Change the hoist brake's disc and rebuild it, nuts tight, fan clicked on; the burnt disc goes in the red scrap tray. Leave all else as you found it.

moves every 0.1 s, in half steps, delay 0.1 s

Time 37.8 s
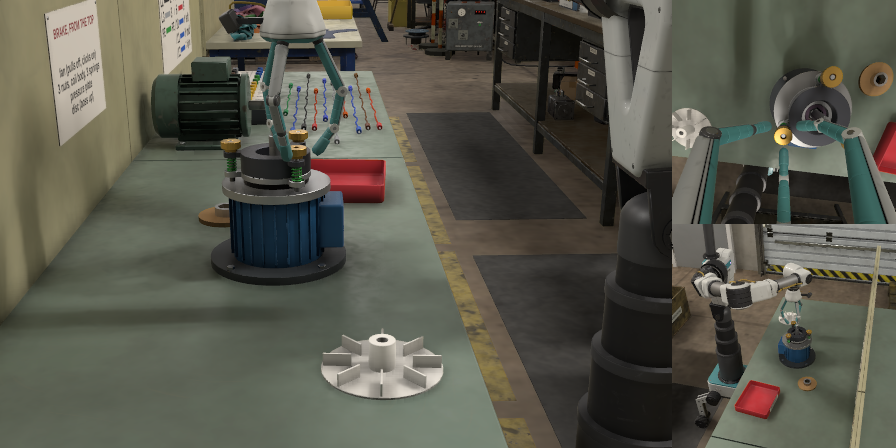C519 R485574533500600500556500583042t500472699i523512699m475514700e520488613

R503498500500662500500
R502496497502662501500
R502498497502636501500
R501498498502588501500
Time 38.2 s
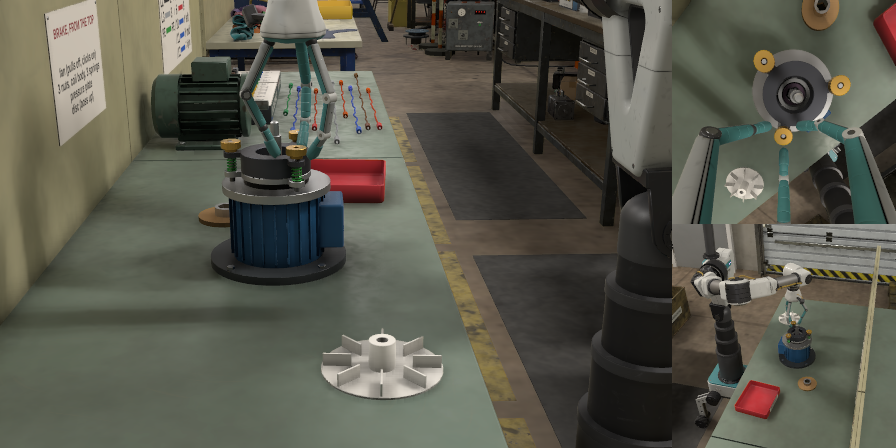C519 R485574533500600500600500509044t500472699i525514700m475514700e521485612

R501498498500544500500
hold
hold
hold
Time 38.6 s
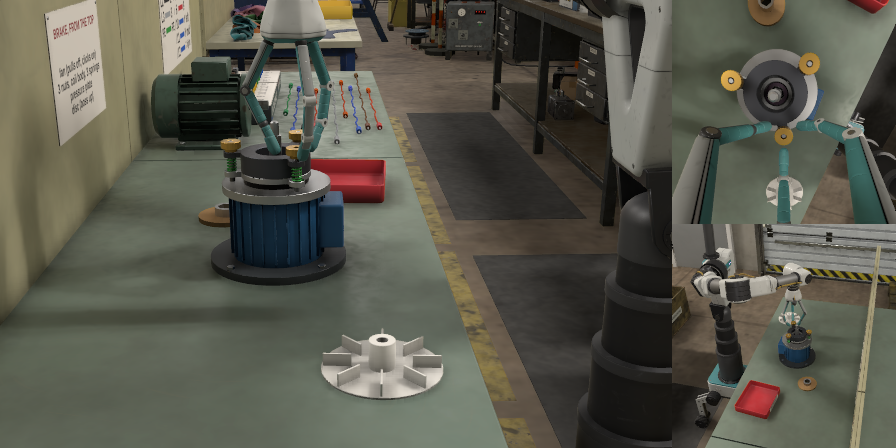C519 R485574533500600500598500481044t500472699i525514700m475514700e521484612

hold
Rt500503500i497499500m503499500
Rt500505500i495498500m505498500
Rt500505500i496497500m505497500
Rt500505500i496497500m505497500
